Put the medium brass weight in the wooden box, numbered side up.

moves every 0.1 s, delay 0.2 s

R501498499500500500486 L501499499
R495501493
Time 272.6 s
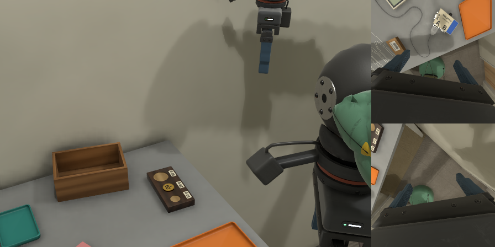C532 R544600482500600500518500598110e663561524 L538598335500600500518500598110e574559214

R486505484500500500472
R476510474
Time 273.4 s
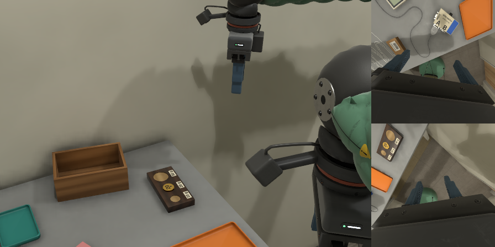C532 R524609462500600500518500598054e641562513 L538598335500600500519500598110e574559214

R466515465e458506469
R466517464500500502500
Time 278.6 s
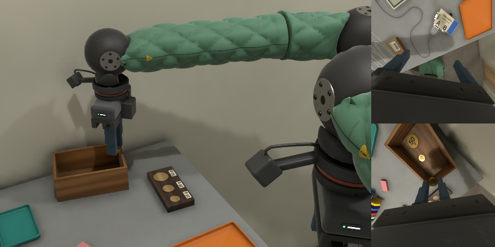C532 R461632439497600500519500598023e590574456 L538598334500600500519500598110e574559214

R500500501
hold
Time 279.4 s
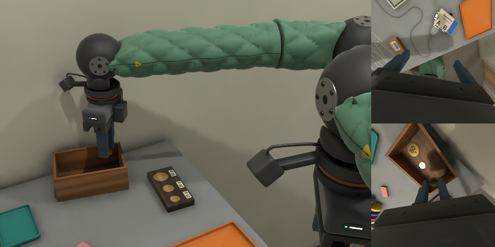C532 R457636441497600501519500598023e587577449 L538598334500600500518500598110e574559214

R502520500
R503512500
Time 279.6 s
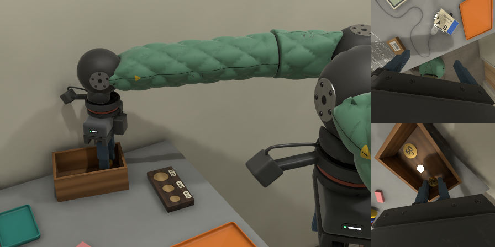C532 R457646441497600501519500598023e586582448 L538598334500600500518500598110e574559214

R503506500
R503502500
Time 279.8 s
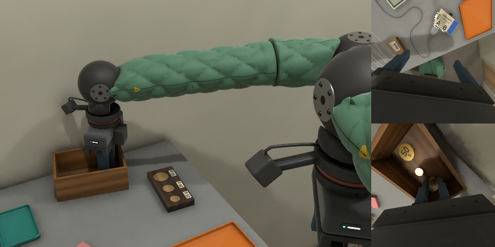C532 R457650441497600501519500598023e586584448 L538598334500600500519500598110e574559214

hold
hold
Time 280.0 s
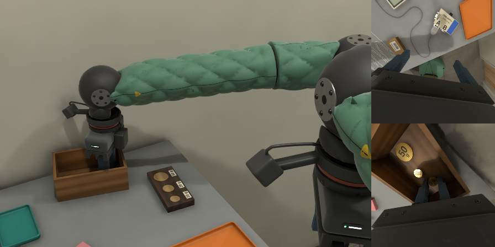C532 R457651441497600501519500598023e586585448 L538598334500600500519500598110e574559214

hold
R503498500500500500510
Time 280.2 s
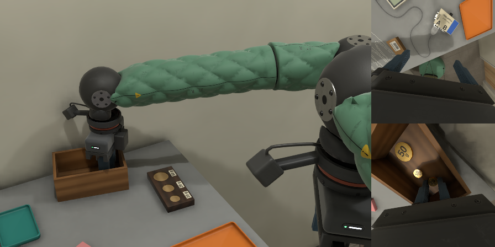C532 R457652441497600501519500598023e586585448 L538598334500600500518500598110e574559214

R503498500500500500509
hold
hold
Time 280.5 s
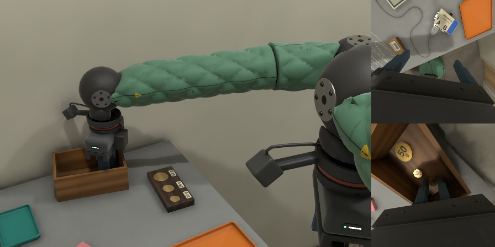C532 R457652441497600501519500598032e586585448 L538598334500600500518500598110e574559214

R503492500
R503482500
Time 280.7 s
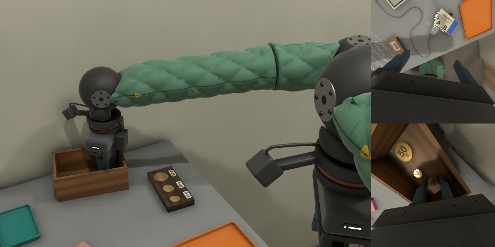C532 R457652441497600501519500598032e586585448 L538598334500600500518500598110e574559214

R503469501
R503458501
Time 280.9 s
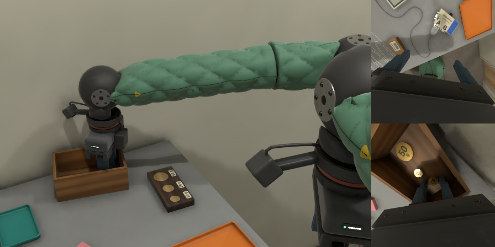C532 R457649441497600501519500598032e586583448 L538598334500600500518500598110e574559214

R503452501
R503451500
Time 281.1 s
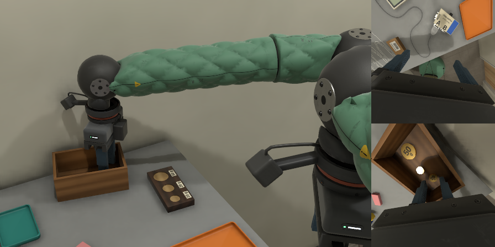C532 R457643441497600501519500598032e586582449 L538598334500600500519500598110e574559214

R503454500
R503459500
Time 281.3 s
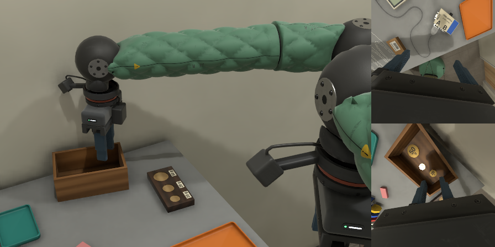C532 R457631441497600501519500598032e587574449 L538598334500600500518500598110e574559214

R503471500
R503484500
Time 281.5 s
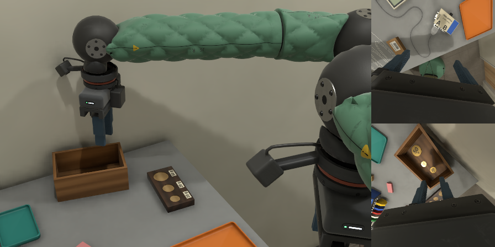C532 R457625441497600501519500598032e587572448 L538598334500600500518500598110e574559214

hold
hold
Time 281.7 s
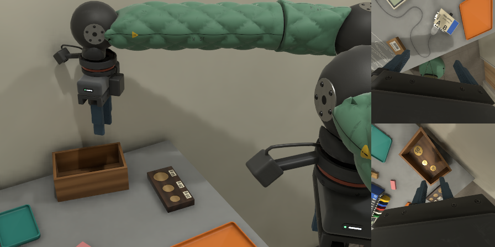C532 R457619441497600501519500598032e586568447 L538598334500600500519500598110e574559214

hold
hold
